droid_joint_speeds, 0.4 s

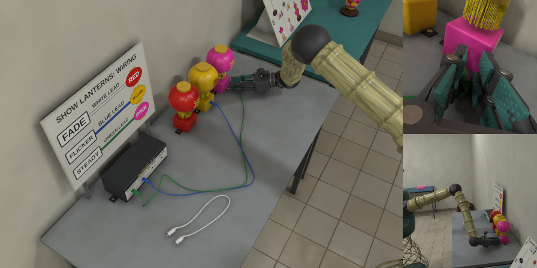R joints 118 38 -50 93 -47 79 -143, 588 -907 30, 94 -19 -30, -19 -98 0, 18. Torso joints 570. Base. Camera 764 368 1142, -2 -66 -75, -100 1 1

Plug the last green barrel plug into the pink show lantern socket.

[0.00, 0.00, 0.00, 0.00, 0.00, 0.00, 0.01, 0.90, 0.000, 0.000, 0.000, 0.000]
